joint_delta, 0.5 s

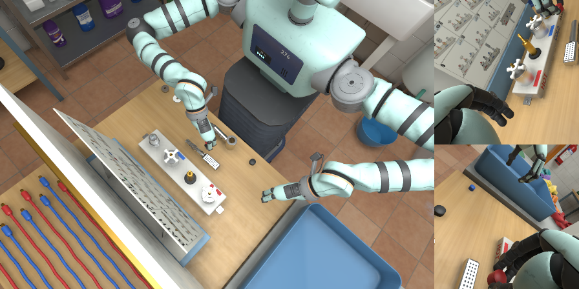R joints 73 41 -59 119 88 -77 39, 408 29 128, -1 0 -100, 32 95 0, 9, tips 13 28 104, 20 52 105, 5 49 105. L joints 72 112 -75 140 89 -38 33, 387 300 152, 0 0 -100, -84 53 0, 45, tips 13 -10 105, 20 -69 105, 5 -68 105. Torso joints 203. Base. Camera 653 234 881, -32 -22 -92, -71 70 9

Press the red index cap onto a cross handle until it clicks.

R604325484255439472619491t501517494i498490497m500491496 L499498499500497501502500t500500500i500499500m501500500 B500500500
